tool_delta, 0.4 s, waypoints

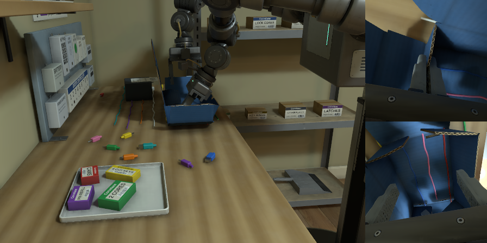R 7 262 1197, 3 98 -20, 100 -1 9, 90. L -13 326 1021, -57 82 -4, -8 0 100, 3. Base. Camera 371, -1 33 94, 100 2 0

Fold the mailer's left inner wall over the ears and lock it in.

R549498500497502499516 L498500503500499500501
